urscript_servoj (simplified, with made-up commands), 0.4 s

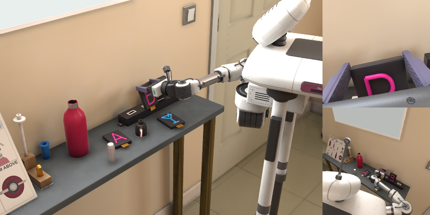R joints 77 95 -87 141 15 -78 -92, 759 -88 169, 95 -24 -18, -24 -97 4, 81. Torso joints 596. Base. Camera -101 1470 1015, 39 -79 -48, -90 -44 -1
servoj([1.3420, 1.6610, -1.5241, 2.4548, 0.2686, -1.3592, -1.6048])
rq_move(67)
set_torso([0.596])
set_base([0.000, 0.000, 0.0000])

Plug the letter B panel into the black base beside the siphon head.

servoj([1.0848, 1.5770, -1.7086, 2.3373, -0.2514, -1.5668, -1.4569])
rq_move(90)
